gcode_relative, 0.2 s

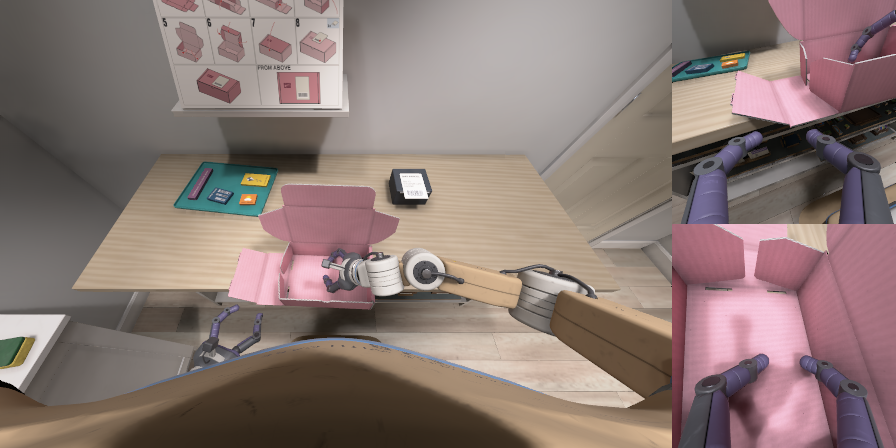R 335 22 865, 38 49 -78, 93 -25 29, 35, tips 0 -25 145, 0 26 147. L 213 235 857, 88 -23 -41, -28 -96 -7, 50, tips 0 34 146, 0 -33 146. Base. Head 0 56. Camera 83 1 1473, 56 0 -83, 0 -100 0

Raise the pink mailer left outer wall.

T1 G91 G1 X0.0 Y0.0 Z0.0 A0.0 B0.0 C0.0 S47.1
T2 G91 G1 X0.3 Y-2.3 Z-10.6 A7.5 B-2.7 C-4.3 S50.5
